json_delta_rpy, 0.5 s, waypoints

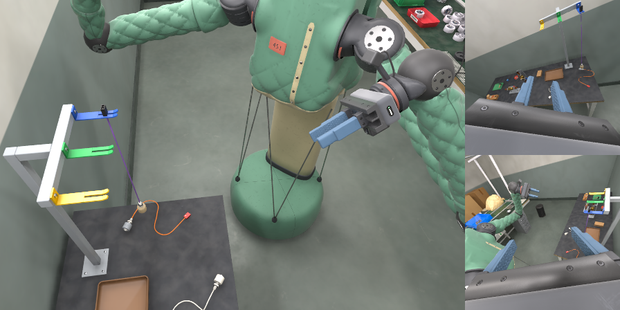R 478 -311 675, 23 90 -37, 96 -27 -5, 110. L 611 273 539, 76 -51 -41, -65 -52 -55, 36. Camera 1039 358 978, -53 -34 -77, -56 83 1

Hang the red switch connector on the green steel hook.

{"right": {"position": {"x": -0.1, "y": -0.6, "z": 0.0}, "rotation": {"roll": 0.0, "pitch": -0.1, "yaw": 0.0}}, "left": {"position": {"x": 12.2, "y": -100.0, "z": -118.3}, "rotation": {"roll": 27.6, "pitch": 0.1, "yaw": -21.9}}}
